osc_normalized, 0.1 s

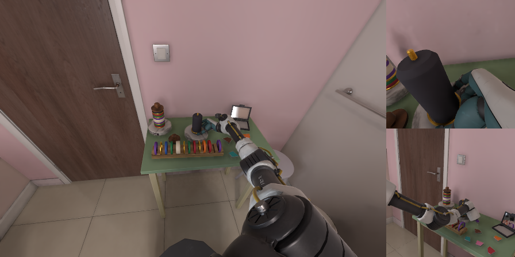R 568 -562 46, 51 62 -59, 78 -63 1, 45, tips 15 5 125, 15 85 126, 6 45 62, -10 43 56, -22 42 51. Head -41 38. Camera 90 -63 650, 55 -52 -66, -66 -75 4

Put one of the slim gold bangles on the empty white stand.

[0.000, 0.000, 0.000, 0.000, 0.000, 0.000, 0.03, 0.006, -0.014, 0.000, 0.000, 0.019, 0.000, 0.000, 0.000, 0.000, 0.000, 0.000, 0.000, 0.000, 0.000, 0.000, 0.000, 0.000]
